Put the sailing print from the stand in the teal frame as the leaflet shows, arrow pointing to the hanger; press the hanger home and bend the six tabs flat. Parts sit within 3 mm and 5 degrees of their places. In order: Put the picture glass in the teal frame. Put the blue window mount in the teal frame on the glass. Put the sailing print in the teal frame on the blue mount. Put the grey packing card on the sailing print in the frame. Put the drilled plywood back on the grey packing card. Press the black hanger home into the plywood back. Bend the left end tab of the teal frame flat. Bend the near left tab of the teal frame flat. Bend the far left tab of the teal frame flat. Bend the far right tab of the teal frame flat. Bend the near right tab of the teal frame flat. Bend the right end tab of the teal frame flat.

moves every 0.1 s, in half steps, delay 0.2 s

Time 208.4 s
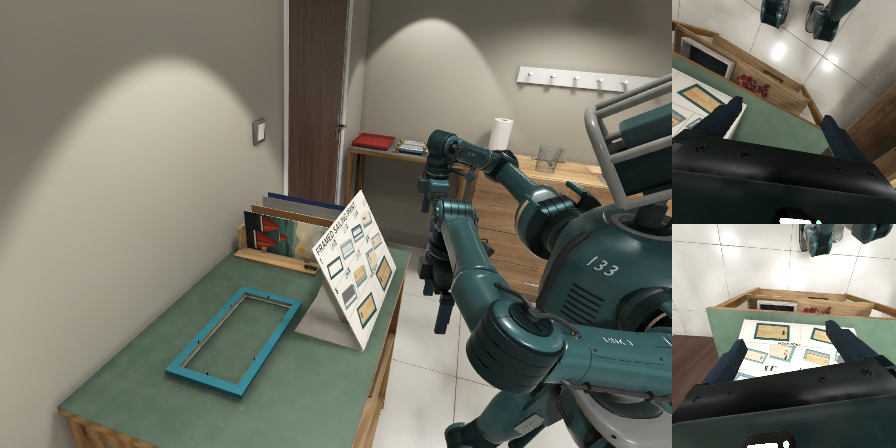C527 R571618499501600500497501400110e629588538 L556627413500600500498500400110e554578338

hold
R500494500 L500494500
R500482500e500482500 L500482500e500482500
R500464500e500464500 L500464500e500464500
R500452500e500452500 L500450500e500452500
R500446500e497450499 L500446500e500450500
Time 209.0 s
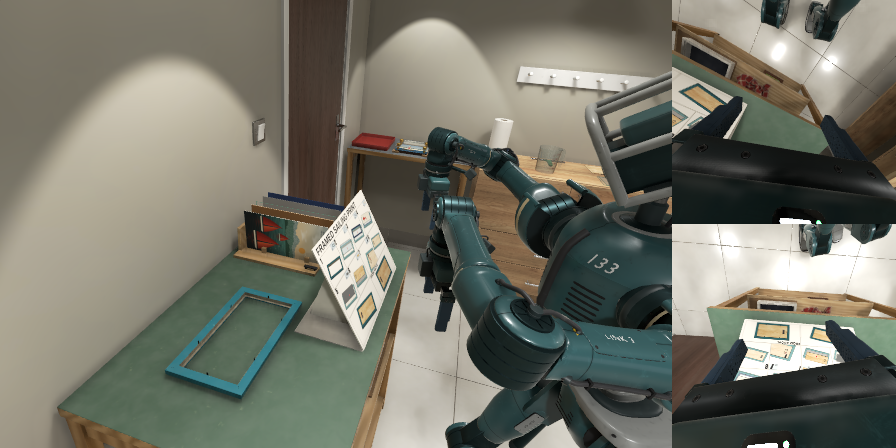C527 R571616499501600500497501400110e629587538 L556624413500600500498500400110e554577338

R500448500e499450498 L500448500e500450500
R500452500e500452500 L500452500e500452500
R500458500e500456500 L500458500e500456500
R500472500e503464501 L500472500e500464500
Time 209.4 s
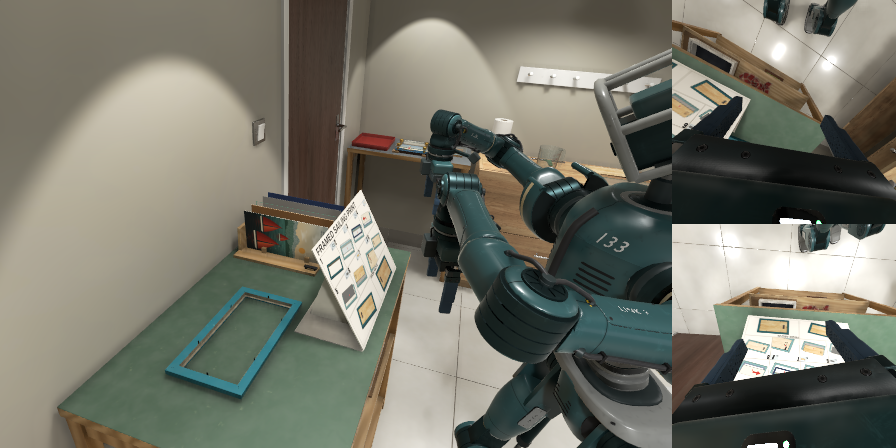C527 R571605499501600500497501400110e629576538 L556613413500600500498500400110e554567338

R500488500
hold
L500500500
hold
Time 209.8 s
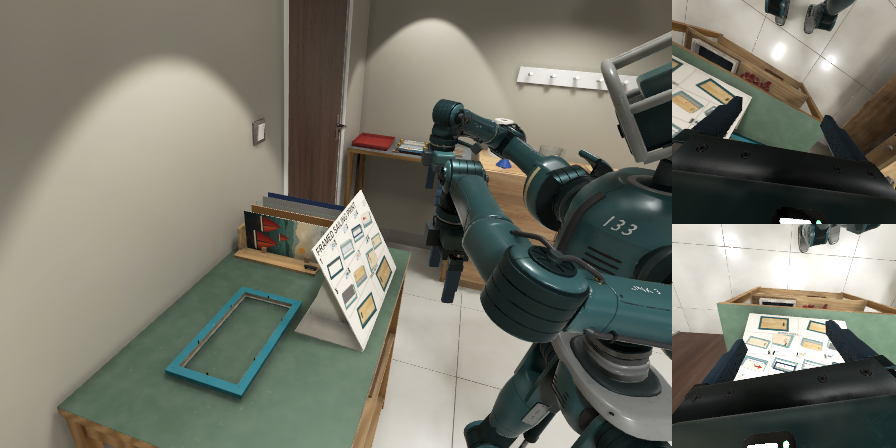C527 R571600499501600501497501400110e629569538 L556609413500600500498500400110e554559338

hold
hold
R498500501500504500500
R494500506498512501500
R488502510495520503500
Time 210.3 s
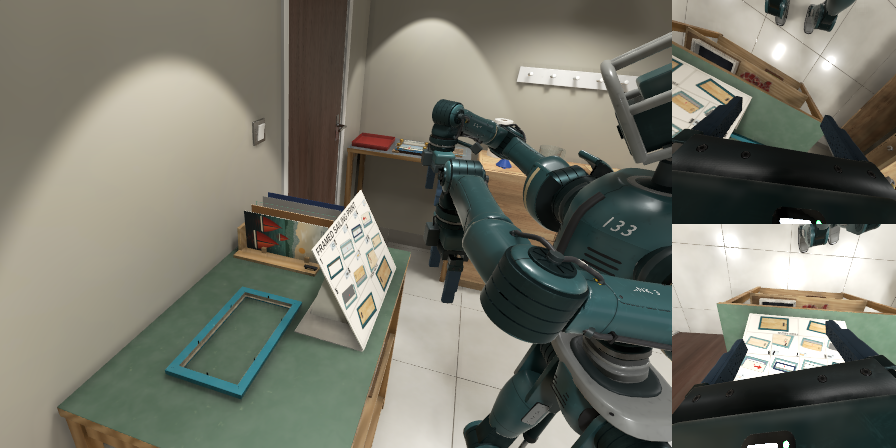C527 R571600499501600500497500400110e629569538 L556609413500600500498500400110e554560338

R484502515493530504500
R481504522493542504500
R476506530492552505500
R473508536490562507500
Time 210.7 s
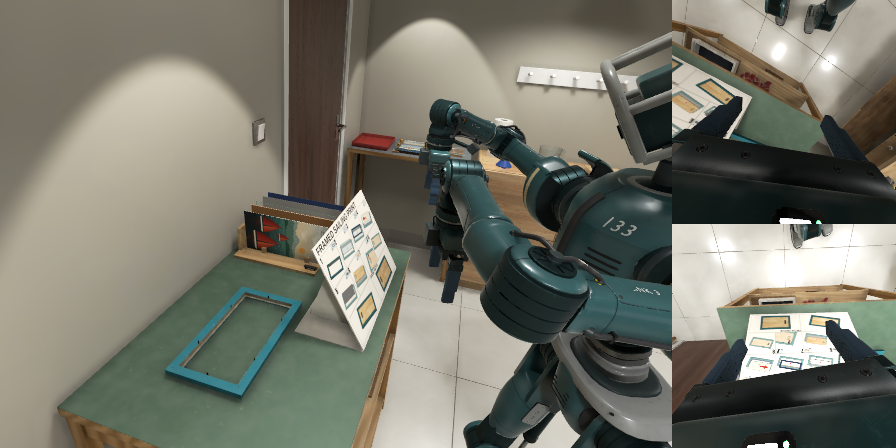C527 R569600501499600498483497401110e629571538 L556608413500600500498500400110e554560338

R472508545489570505500
R471512555487580506500
R472514563486588504500e519522500
R477518572483594504500e522518500
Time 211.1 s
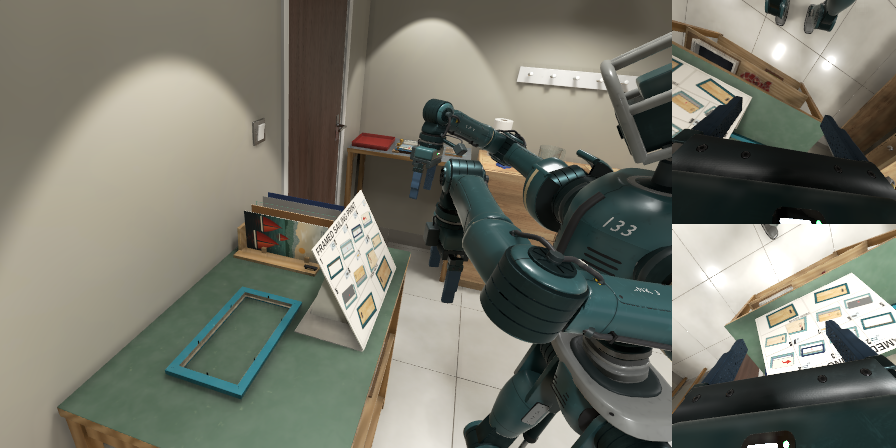C527 R563602508493599493443490418110e631575538 L556608413500600500498500400110e554560338

R484522582482600502500
R493530593481604500500
R499528601481608500500
R512534607482612498500
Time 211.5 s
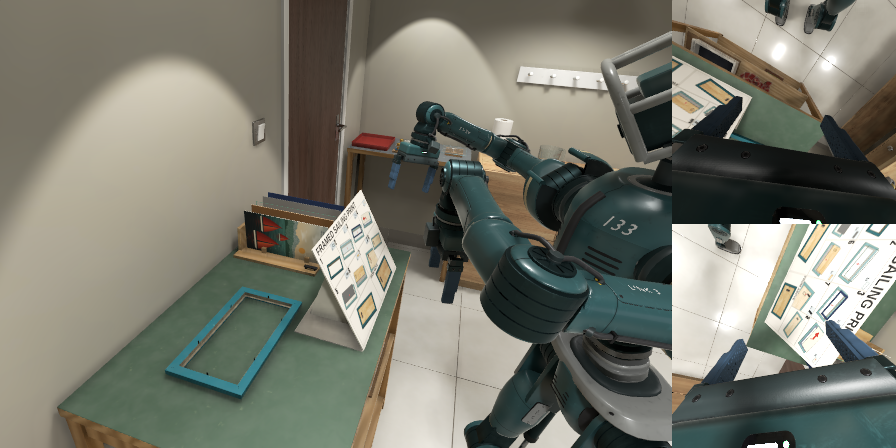C527 R559606523485598489405482474110e635580538 L556609413500600500498500400110e554560338

R522536612482614498500
R536540615483616496500
R549542616484614498500
R561542613486612497500e541510490
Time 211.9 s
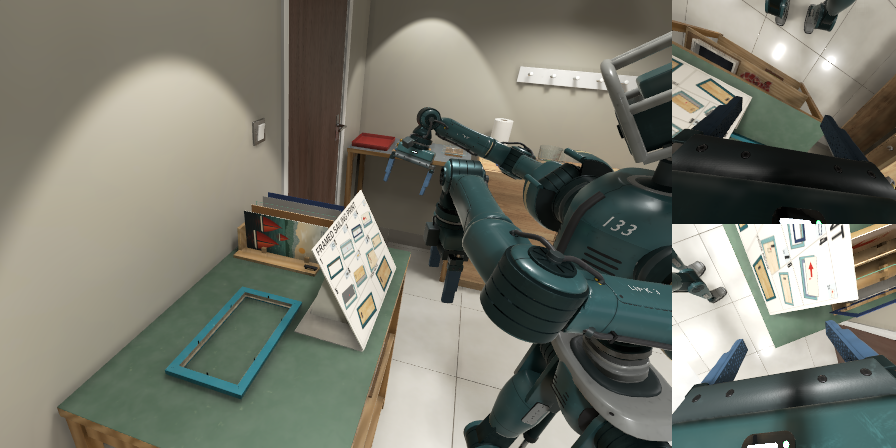C527 R560613545478597491416486553110e641585537 L556608413500600500498500400110e554560338

R571540609486610497500
R581538603489606498500
R586536596492600498500
R590532587494594499500
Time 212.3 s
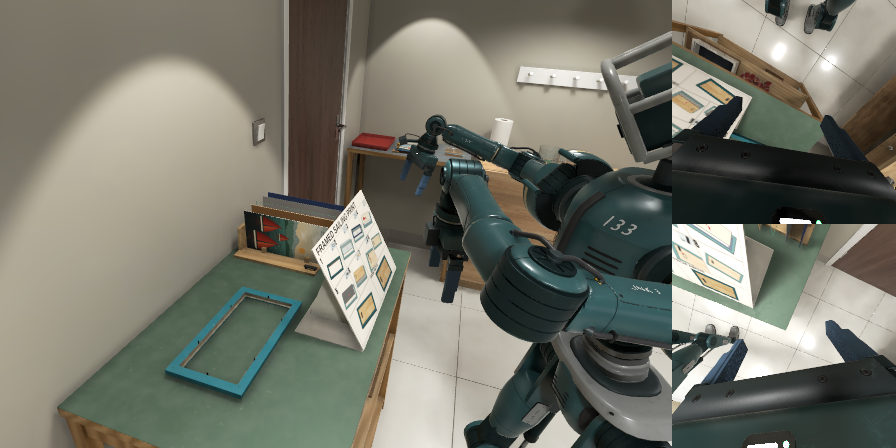C527 R573621569477597500482495598110e649587535 L556608413500600500498500400110e554559338

R591526577494586499500
R588522567497578499500e530498490
R582518556497568499500e527496490
R574514545500558500500e523498492
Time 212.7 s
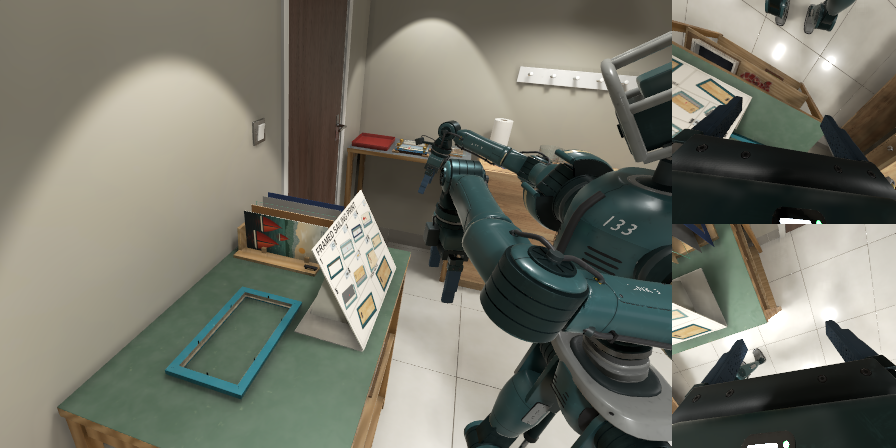C527 R591628587482598510549500587110e656589533 L556608413500600500498500400110e554559338

R564512537500548500500e519498492
R551508527500538500500
R536506519502528499500
R522504512502516499500
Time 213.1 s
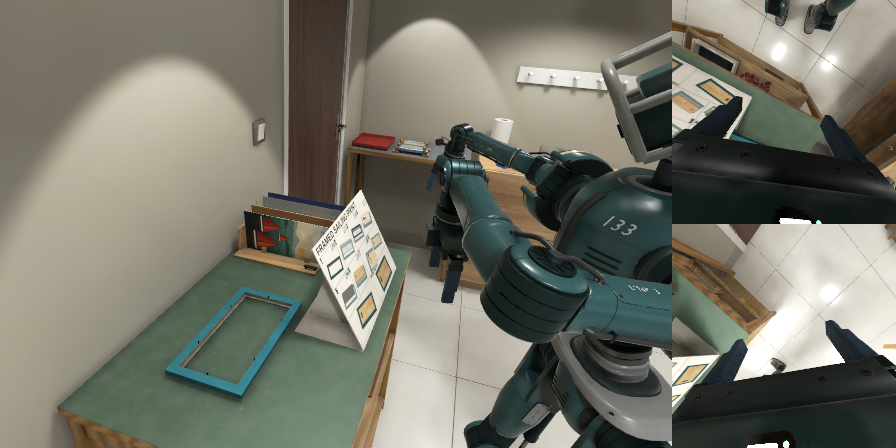C527 R607631597488598516581501558110e660589531 L556608413500600500498500400110e554559338

hold
hold
hold
hold
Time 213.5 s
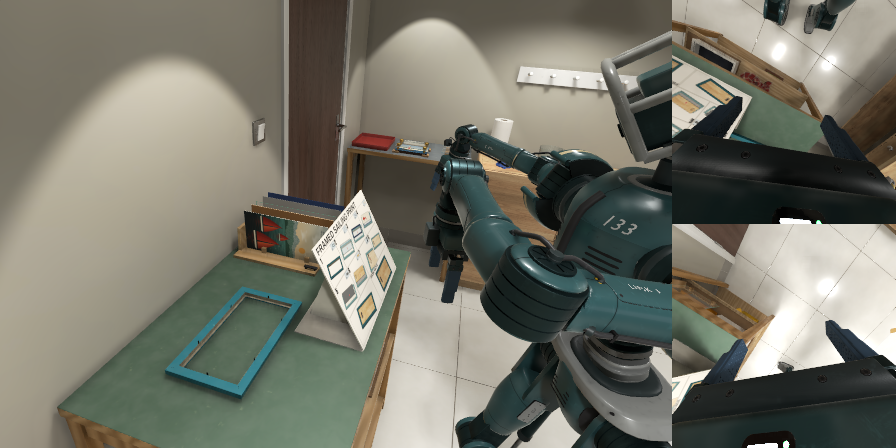C527 R613632600490598518589500546110e662588531 L556608413500600500498500400110e554559338

hold
B500498505
B501493514
B502487526
B503482538
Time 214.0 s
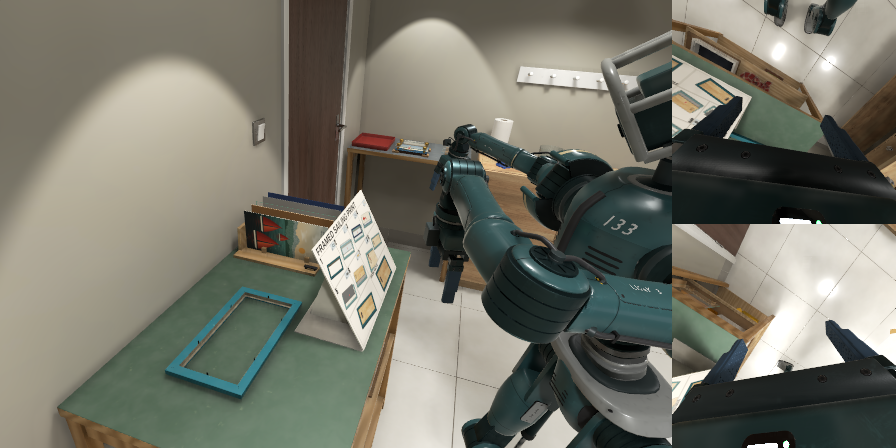C527 R611632600490598518588500548110e661588531 L556608412500600500499500400110e554559338

B504477548
B505473557
B506469565
B507466571
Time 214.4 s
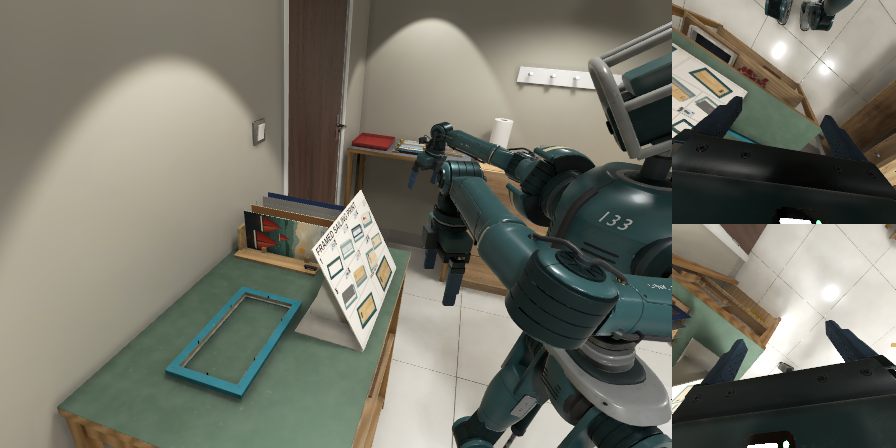C527 R586632603488598517582500558110e647588539 L554608410500600500511500401110e560559336

B508464575
B508463578
B508463580
B508463579
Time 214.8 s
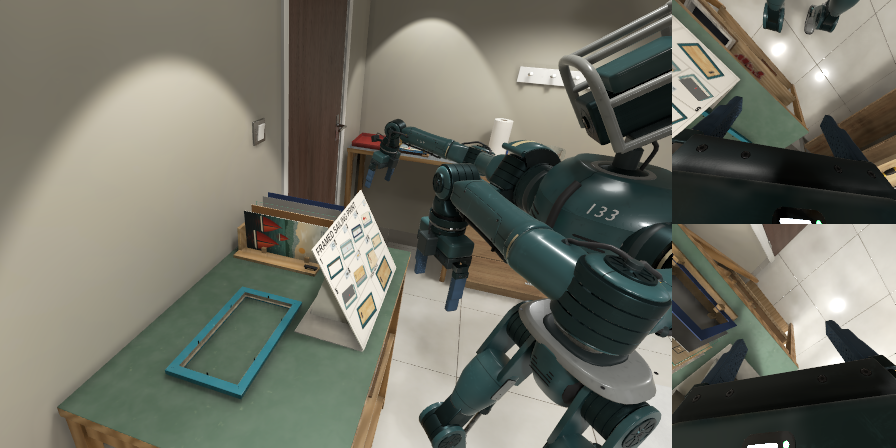C527 R543632601485598514568500573110e617588551 L551608406500600500531500405110e572559334

B507464576
B507466571
B506469566
B505473558
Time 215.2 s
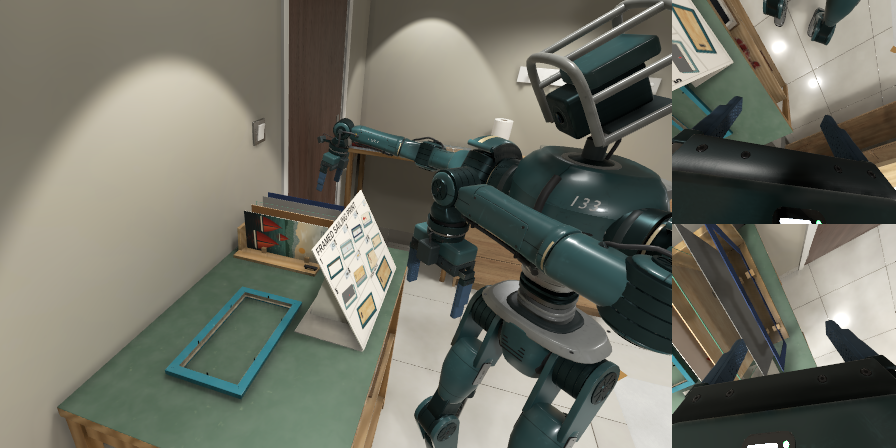C527 R497632589482598510550500587110e580588556 L549608400500600500552500414110e586559335

B504477550
B503482539
B502486529
B502492517
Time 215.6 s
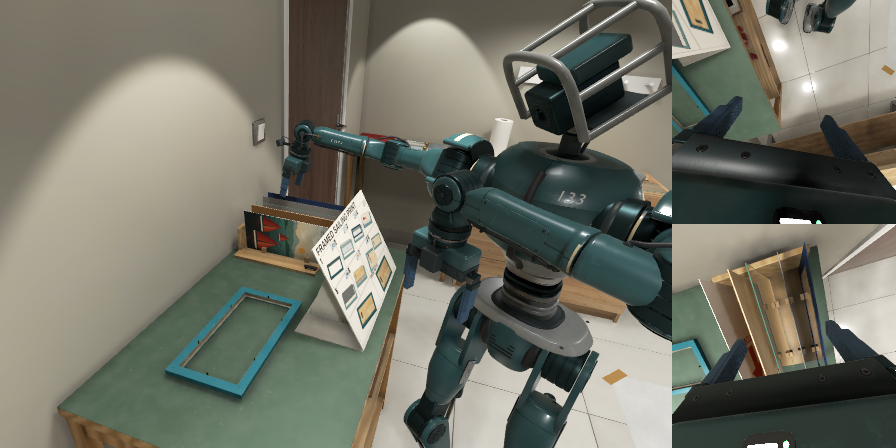C527 R467632573481598507535500594110e552588555 L549608396500600500565500424110e597559338

hold
hold
hold
hold
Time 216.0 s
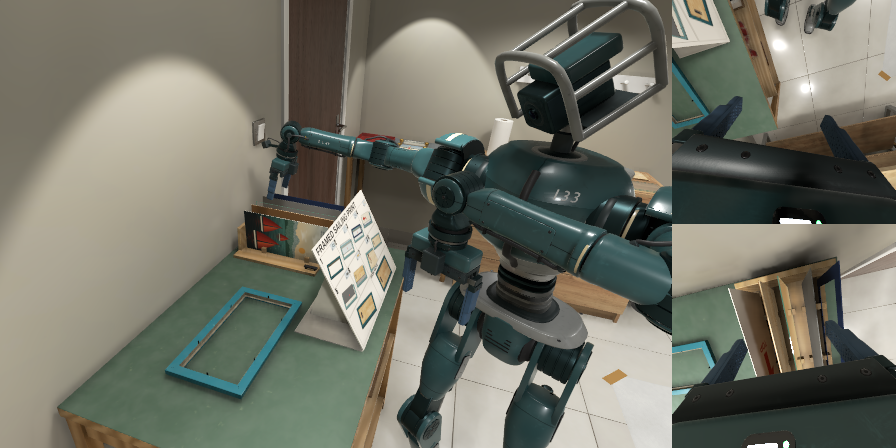C527 R459632568480598507531500595110e543588553 L549609394500600500568500427110e600559339

hold
hold
hold
E496500
E476501
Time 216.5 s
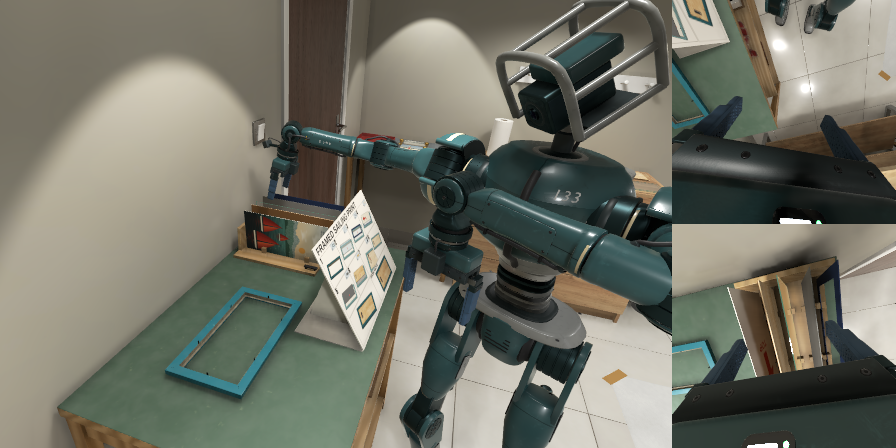C527 R459632569480598506531500595110e543588553 L549608394500600500568500427110e600559339

E445503
E413505
E392506
E389507
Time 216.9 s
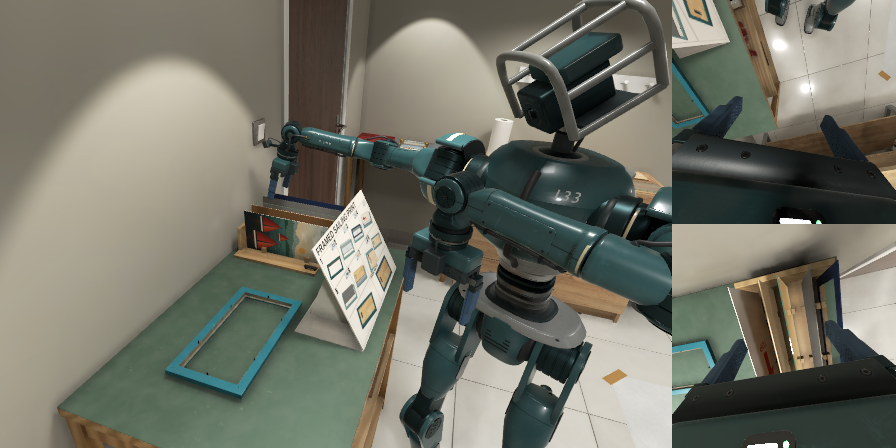C527 R459632569480598506531500595110e543588553 L549608394500600500568500427110e600559339

E407506
E440504
hold
hold
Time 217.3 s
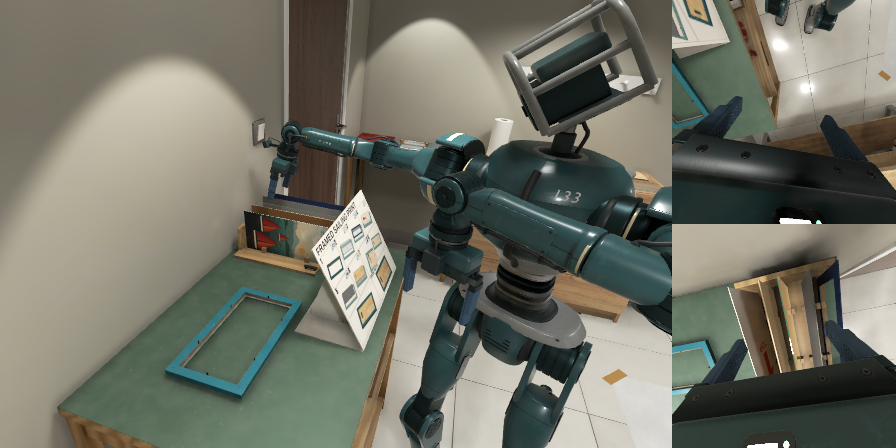C527 R459632569480598506531500595110e543588553 L549608394500600500568500427110e600559339

hold
hold
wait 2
R502504504500500500460
R503508505500500500460
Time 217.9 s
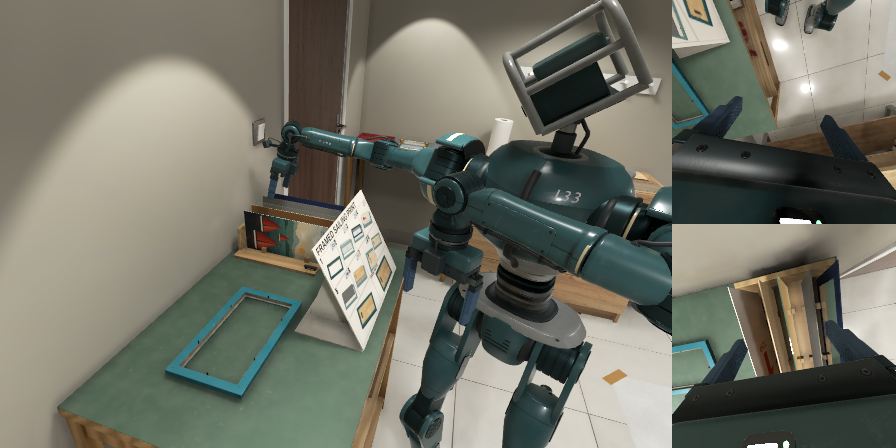C527 R459632569480598506531500595110e543588553 L549608394500600500568500427110e600559339

R505512506500502500460
R505512506500502500460
R506512508500500500460
R506510508500500500460
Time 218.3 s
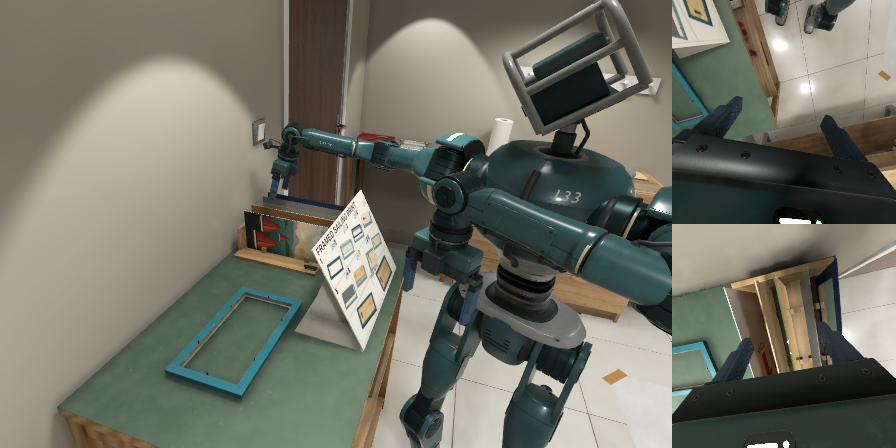C527 R460634570480598507532500595086e543589553 L549608394500600500568500427110e600559339

R505510506500502500460
R503510507500502500460
R502506504500500500460
R501502502500500500463
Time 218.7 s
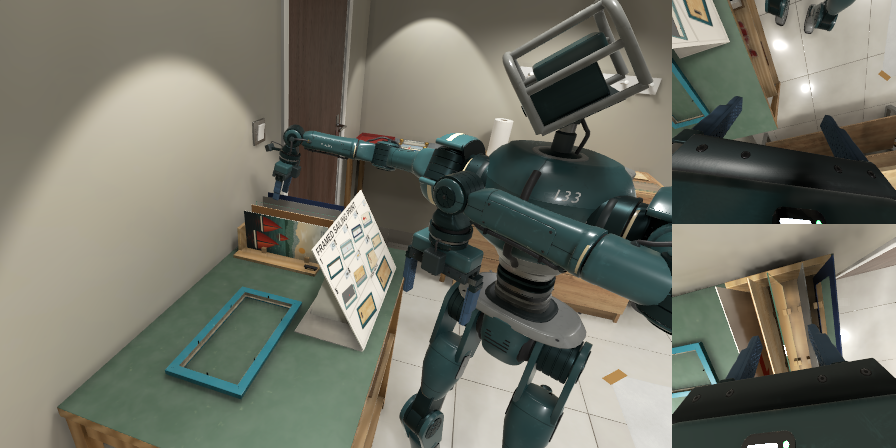C527 R461636571480598507532500595060e545589554 L549608394500600500568500427110e600559339

hold
hold
hold
hold
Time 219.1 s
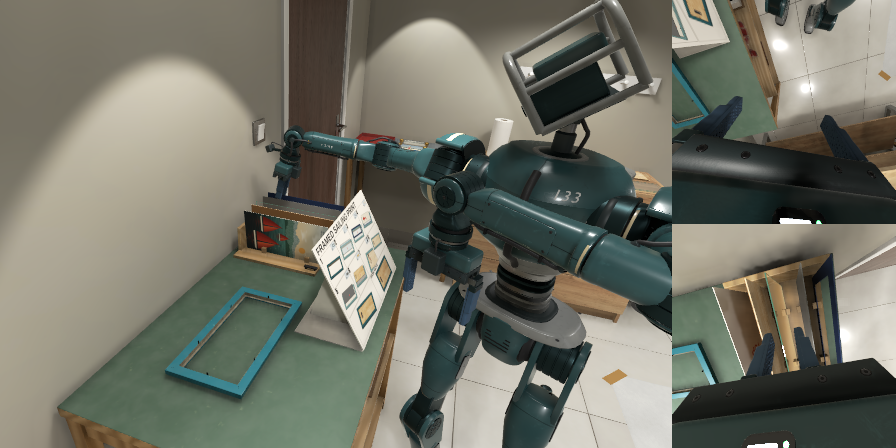C527 R461636571480598507532500595024e545589554 L549608394500600500568500427110e600559339

R504518494501500493500
R509538487503500483500
R510558484504502480500e479500492
R509568487503502483500e478506490
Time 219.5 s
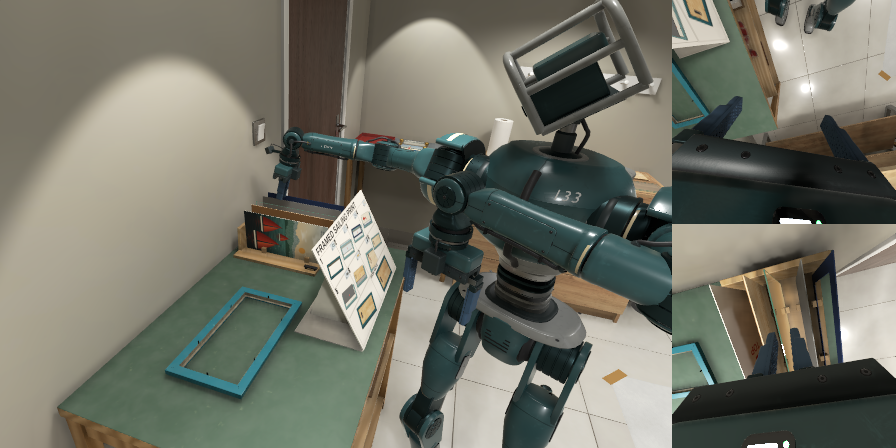C527 R462639571484598507532498595019e544589553 L549608394500600500568500427110e600559339

R506574495501502488500e482508491
R503572503e488510492
R502560504e493512494
R501544502e496510495
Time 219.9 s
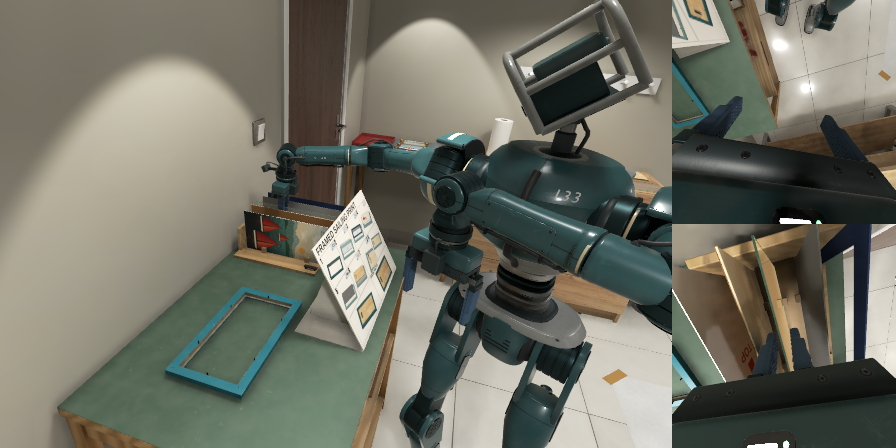C527 R464653569495599510533493594019e540589552 L549609394500600500568500427110e600559339

R501522502
hold
R500500500
R500500500500500500481
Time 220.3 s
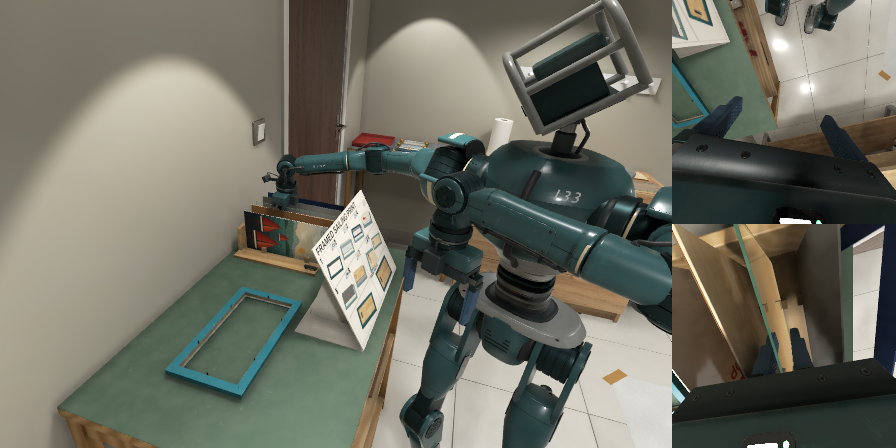C527 R464661569494599509533493594019e539591551 L549608394500600500568500427110e600559339

hold
hold
hold
hold
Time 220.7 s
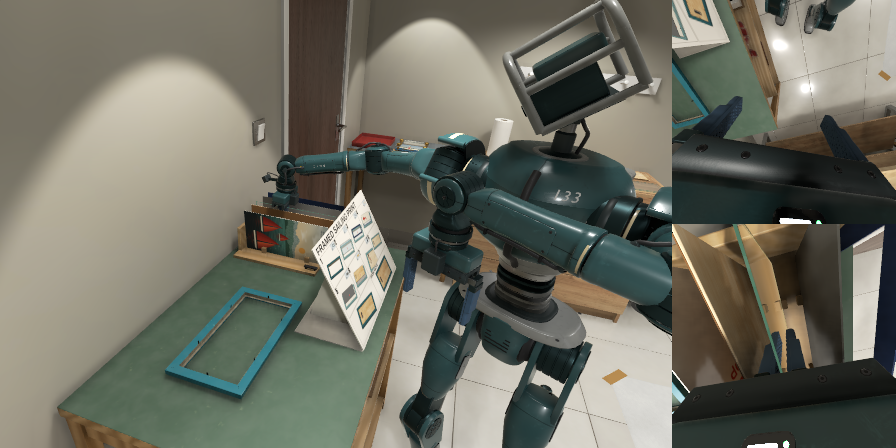C527 R464661569494599509533493594004e539591551 L549608394500600500568500427110e600559339

hold
R499466498
R500428496
R505400496e513484509
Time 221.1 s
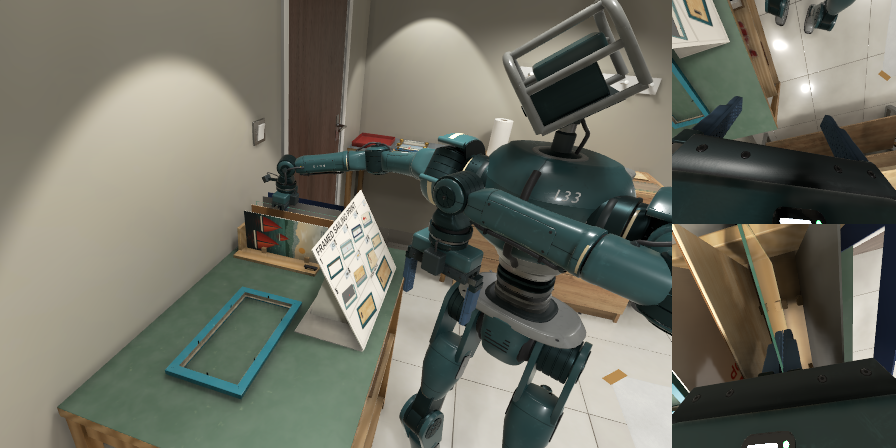C527 R464661569495599509532493594002e539591551 L549608394500600500568500427110e600559339

R511394499500502500500e515486509
R516390501500504500500e515484509
R518390501500508500500e508480507
R515390491499514498500e501482502
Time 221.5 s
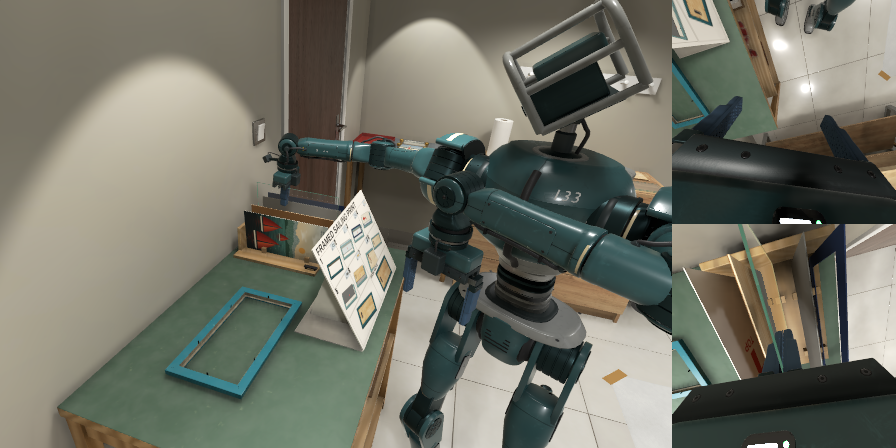C527 R465640569494599510534493594002e542588552 L549608394500600500568500427110e600559339

R511396475499520498500e494472501
R496418444498526501500e487464500
R484444417498532501500e479454497
R477472398497536499500e472462491
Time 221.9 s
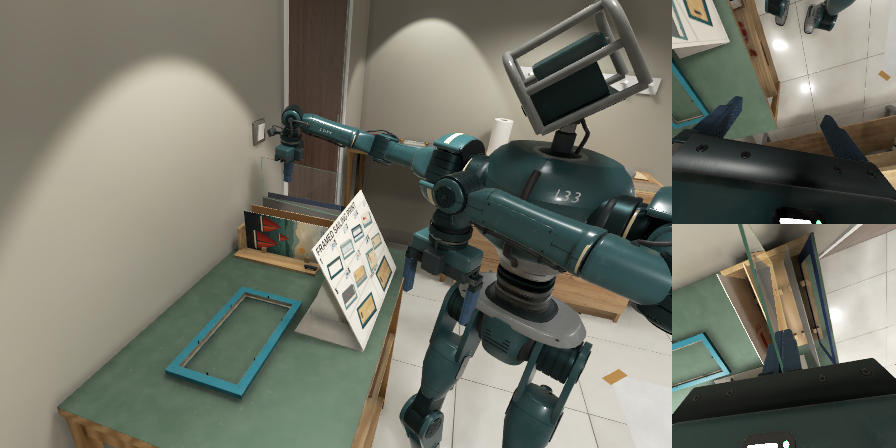C527 R468618566495599510545493589002e542584554 L549608394500600500568500427110e600559339

R476494390497538499500e465480485
R480508390497538499500e466496483
R486516390497536499500
R493522389498536501500
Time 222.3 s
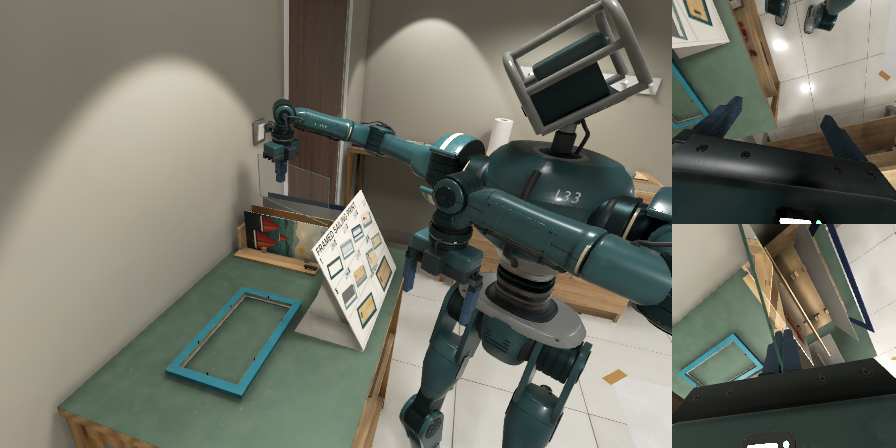C527 R463613545496599511567494574002e537577552 L549609394500600500568500427110e600559339

R495528390498536501500
R499532393497536499500
R500536394497538499500
R500540396498538501500
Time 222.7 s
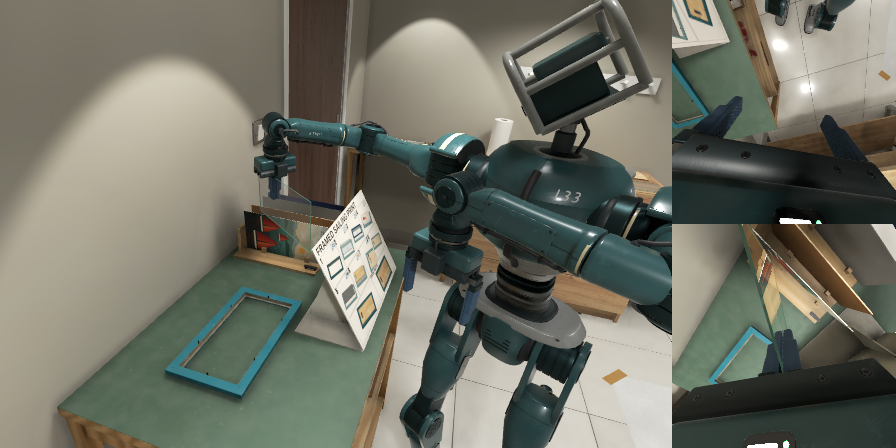C527 R461618522498599512584495554002e530576548 L549608394500600500568500427110e600559339

R502542395496538502500
R505544396496538500500
R503544397497538499500
R504546399498536501500
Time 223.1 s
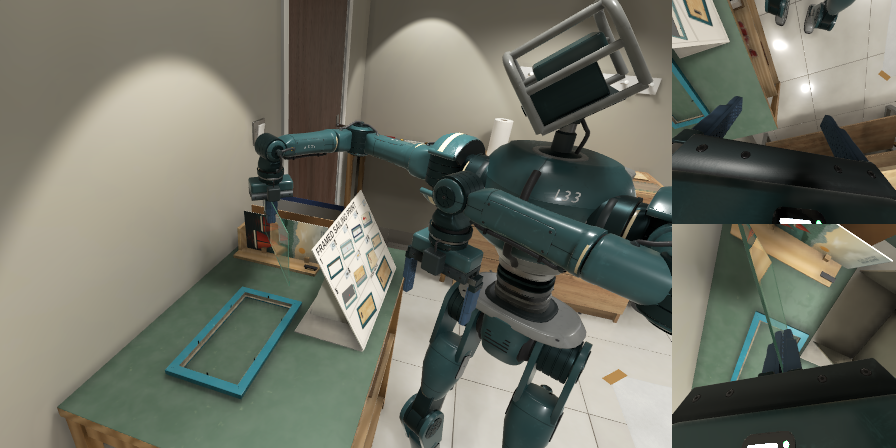C527 R462627501500599511596497529002e521574542 L549608394500600500568500427110e600559339

R506546398498536501500
R508548399498536501500
R508550399498536501500e452502439
R506554404498536501500e458506438
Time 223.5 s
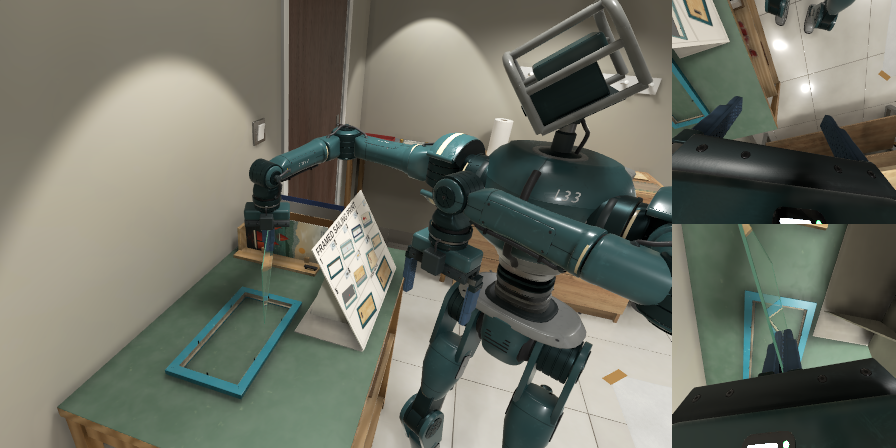C527 R463637479501599511600498503002e511574531 L549608394500600500568500427110e600559339

R504558414496536502500e463508438
R505560440498532501500
R504552465498526501500
R501532488498514501500
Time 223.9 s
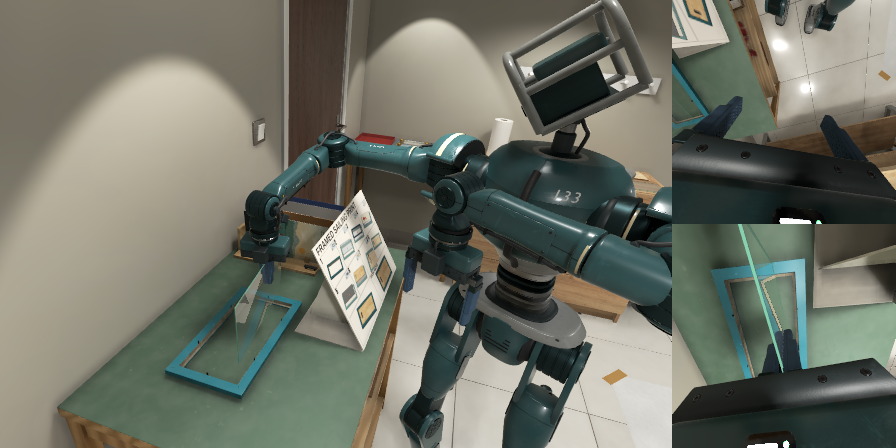C527 R464649461503599510597500477002e502576518 L549609394500600500568500427110e600559339

hold
hold
hold
hold
